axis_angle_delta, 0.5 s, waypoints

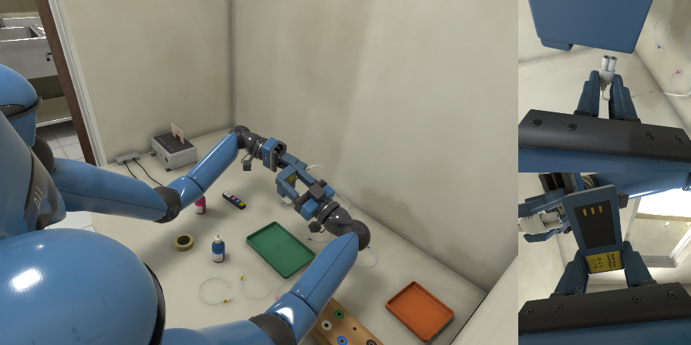R 616 99 241, -9 96 26, -96 -2 -28, 47. L 700 128 213, 29 -95 -14, 28 22 -93, 18. Base. Camera 108 -376 721, 54 63 -57, 78 -63 4

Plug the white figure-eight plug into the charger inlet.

right position: 0.0 0.2 0.1; rotation: -0.46 -0.26 0.85 0.2; gripper: 3.7
left position: -0.3 0.0 0.0; rotation: -0.90 -0.41 0.16 0.2; gripper: 0.0
base: 0.0 0.0 0.0
